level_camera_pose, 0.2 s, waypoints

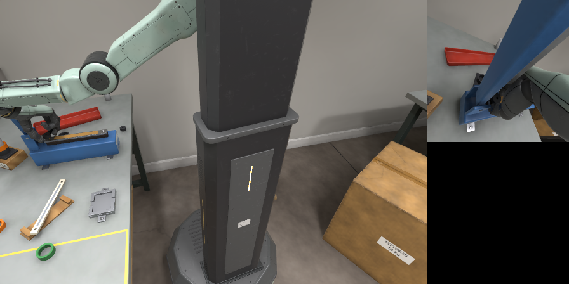R -631 589 744, 0 100 0, 35 0 94, 33, tips 20 30 149, 31 82 150, 8 81 150, -13 49 79. Base. Camera 1508, 0 65 76, 100 0 0
R342647436500600500535500594033t500500500i500500500m500500500r500500500 B500500500

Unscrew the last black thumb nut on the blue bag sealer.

R342648436500600500532500595017t499508500i500491500m500491500r500499500
